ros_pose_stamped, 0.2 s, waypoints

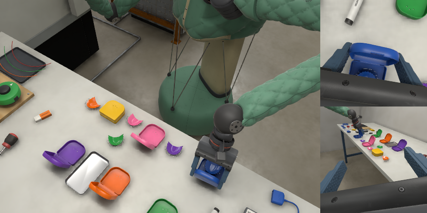R 635 -7 245, -3 100 -7, 95 5 29, 110. L 478 837 53, 38 32 -87, 63 -77 -1, 80. Camera 754 1113 867, -24 -57 -79, -92 39 1
right_pose: {position: {x: 0.6353, y: -0.0068, z: 0.2447}, orientation: {x: -0.426, y: -0.595, z: -0.542, w: 0.413}}
right_gripper: {position: 0.1100}
left_pose: {position: {x: 0.4781, y: 0.8367, z: 0.0529}, orientation: {x: -0.910, y: -0.323, z: -0.243, w: 0.090}}
left_gripper: {position: 0.0798}

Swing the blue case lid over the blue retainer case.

right_pose: {position: {x: 0.6357, y: -0.0062, z: 0.2444}, orientation: {x: -0.426, y: -0.595, z: -0.543, w: 0.413}}
left_pose: {position: {x: 0.4718, y: 0.8329, z: 0.0549}, orientation: {x: -0.887, y: -0.316, z: -0.315, w: 0.114}}
left_gripper: {position: 0.0779}
